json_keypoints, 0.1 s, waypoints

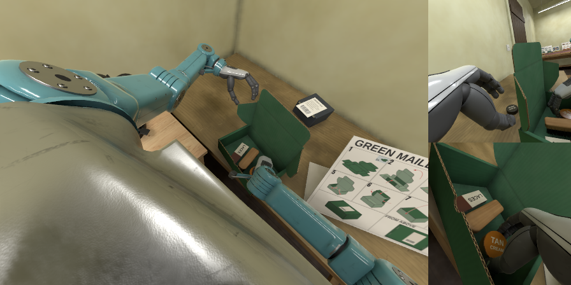R 364 91 26, -1 0 -100, 97 26 -1, 50, tips 15 14 124, 21 80 125, 4 78 125. L 498 296 185, -19 -67 -72, -61 65 -45, 48, tips 15 -15 124, 22 -78 125, 4 -78 126. Base. Head 45 60. Camera 83 47 658, 36 36 -86, 71 -71 0
{"right": {"points": [365.2, 91.0, 145.8, 330.4, 81.7, 26.1, 398.4, 100.0, 25.6], "thumb": [15.5, 13.6, 124.2], "index": [20.9, 79.7, 125.0], "middle": [4.4, 78.4, 125.3]}, "left": {"points": [521.1, 376.2, 270.7, 477.2, 317.8, 169.7, 518.7, 273.7, 199.9], "thumb": [14.8, -15.3, 124.5], "index": [21.6, -77.8, 125.3], "middle": [4.3, -78.2, 125.6]}, "base": [0.0, 0.0, 0.000], "head": [0.783, 1.041]}

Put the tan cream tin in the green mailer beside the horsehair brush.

{"right": {"points": [365.0, 91.2, 140.1, 337.5, 84.0, 20.3, 391.1, 98.5, 20.0], "thumb": [16.5, 27.6, 122.3], "index": [20.3, 72.1, 124.1], "middle": [4.9, 74.1, 124.4]}, "left": {"points": [520.2, 376.6, 270.4, 476.4, 318.1, 169.4, 517.7, 274.1, 199.6], "thumb": [15.0, -14.8, 124.5], "middle": [3.4, -78.7, 125.6]}, "base": [0.1, 0.3, 0.000], "head": [0.772, 1.032]}
